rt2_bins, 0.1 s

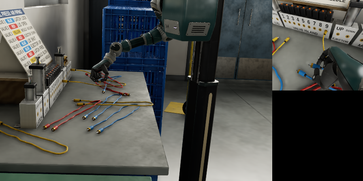R 311 -376 42, 7 52 -85, 95 -29 -10, 2, tips 17 33 107, 19 57 108, 7 45 63, -10 42 57, -22 41 52. Base. Camera 758 1225 492, -37 -89 -28, -93 37 5

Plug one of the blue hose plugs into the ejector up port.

0 130 127 129 128 128 121 255 128 128 128 128 128 128 128 128 128 128 128 128 128 128 128 128 128 128
